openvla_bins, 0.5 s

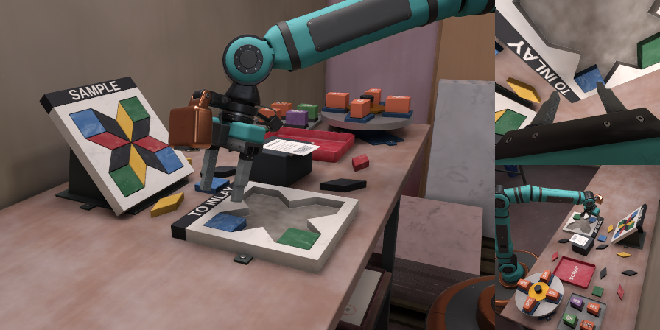R -46 43 770, -21 98 8, 72 21 -67, 70. Camera 367, -3 -94 -34

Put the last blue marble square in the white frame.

122 110 160 130 196 152 162
